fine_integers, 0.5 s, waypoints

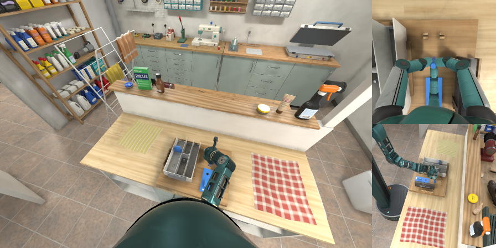R 511 -168 101, 40 -13 -91, -70 -69 -21, 9, tips 0 -13 149, 9 5 148, -12 7 149. Base. Camera 107 -1 869, 66 -2 -75, -3 -100 0
51078,-16800,10148,-27674,12258,-6594,859,0,-1333,14928,926,534,14805,-1192,688,14869,0,0,0

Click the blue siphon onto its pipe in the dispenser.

51259,-16055,12707,-27641,12260,-6604,1793,0,925,13454,-1868,-1062,12510,1800,-1007,12455,2,0,0
